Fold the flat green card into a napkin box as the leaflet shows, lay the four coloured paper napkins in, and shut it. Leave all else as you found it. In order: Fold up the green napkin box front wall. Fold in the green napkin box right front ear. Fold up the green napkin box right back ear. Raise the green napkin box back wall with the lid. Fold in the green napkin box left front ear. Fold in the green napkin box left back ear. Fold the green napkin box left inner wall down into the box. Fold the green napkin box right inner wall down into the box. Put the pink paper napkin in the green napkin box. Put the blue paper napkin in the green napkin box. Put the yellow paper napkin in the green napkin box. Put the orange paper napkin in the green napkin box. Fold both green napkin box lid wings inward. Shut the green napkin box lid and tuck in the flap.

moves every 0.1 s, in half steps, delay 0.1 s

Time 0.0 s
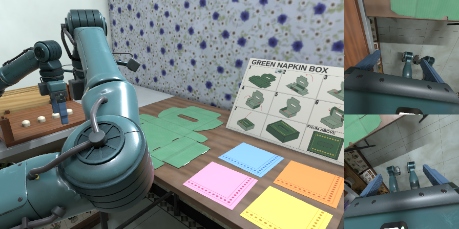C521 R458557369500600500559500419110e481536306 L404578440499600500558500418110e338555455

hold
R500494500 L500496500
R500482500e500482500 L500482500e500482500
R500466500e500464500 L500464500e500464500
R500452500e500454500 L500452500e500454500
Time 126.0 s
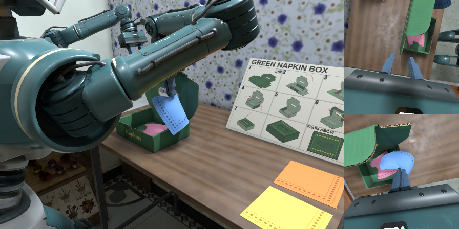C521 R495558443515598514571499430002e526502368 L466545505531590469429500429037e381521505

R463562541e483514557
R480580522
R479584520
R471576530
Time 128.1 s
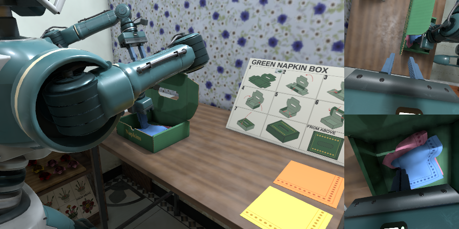C521 R471598468515598515571500430002e509520406 L466545505531590469429500429037e381521505

R500500500500500500528
hold
hold
hold
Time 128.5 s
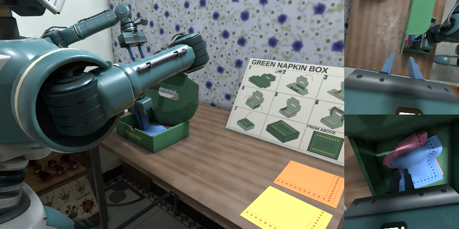C521 R471598468515598515571500430018e509520406 L466545505531590469429500429037e381521505

hold
hold
R500490500500500500530
R504462500
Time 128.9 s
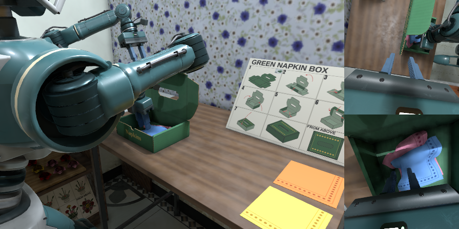C521 R471598468515598515571500430030e509520406 L466545505531590469429500429037e381521505

R512434498
R521414489e515452469
R532414476e525450454
R549436453e539462438
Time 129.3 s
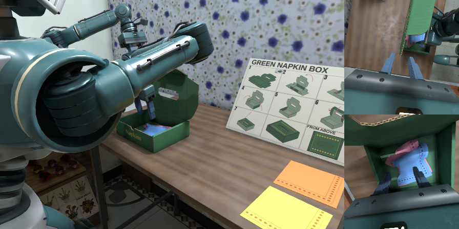C521 R474583466515598515572500430060e511514402 L466545505531590469429500429037e381521505

R564462433e551476422
R570476423e554486411
R571482421e551492404
R570486419498502501500e544498401
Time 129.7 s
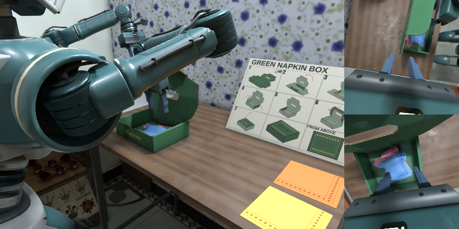C521 R488575452515598516572500430060e521508386 L467545505531590469429500429037e381521505

R571488416496502502500e538502398
R570492414e531508397
R566498416495500503500e525514395
R567502414493502504500e518520395
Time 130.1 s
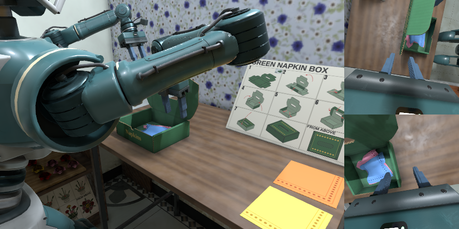C521 R501573436514598515571500430060e530508364 L467545505531590469429500429037e381521505

R565506410493502504500e510520392
R562506412493502504500
R562506412493502504500
R563506411493502504500
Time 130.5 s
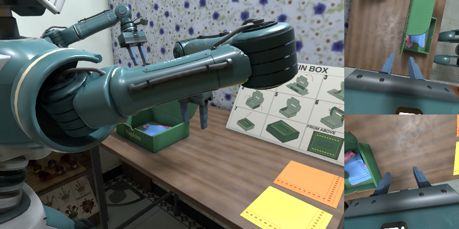C521 R516574415511599510571500429060e532513341 L466545505531590469429500429037e381521505

R563506411494500506500
R563506411492500507500
R562506412491502505500
R562506412493502504500
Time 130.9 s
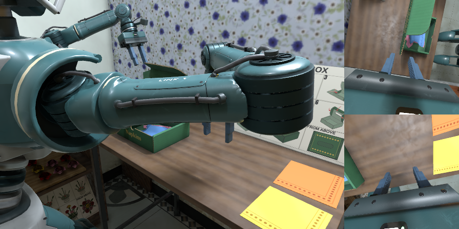C521 R530575396506600506570500429060e529521320 L467545505531590469429500429037e381521505

R564506413493502504500
R563506411493502504500
R561510415493502504500
R556520422493502504500
